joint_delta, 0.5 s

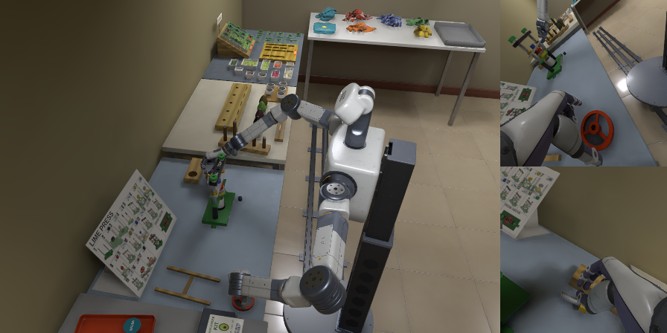R joints 85 33 -130 63 53 8 68, 724 -197 821, 18 34 -92, 91 30 29, 5, tips 16 40 122, 23 59 124, 6 60 123, -10 40 65, -21 39 59. L joints 87 98 -124 112 121 -40 -83, 317 398 815, 0 0 -100, -36 93 0, 69, tips 15 11 123, 15 -104 124, 6 -44 74, -10 -40 66, -22 -39 59. Torso joints 702. Base. Camera 26 1223 2088, 25 -75 -62, -94 -33 2

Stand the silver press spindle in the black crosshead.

R440482534450496513478512t499491502i500504501m500503501r500500502l500500501 L500500500500500500500499t500499500i500500500m500500500r500500500l500500500 B500500500
